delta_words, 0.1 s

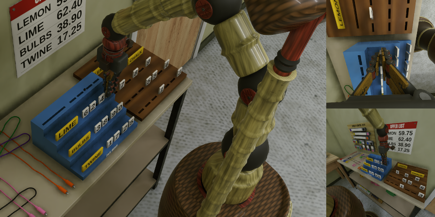R 9 1178 1051, 1 100 0, 82 -1 -57, 6. Camera 1302, 13 76 64, 99 -17 0

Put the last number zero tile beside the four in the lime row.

R right 0 tipaway 0 open 12
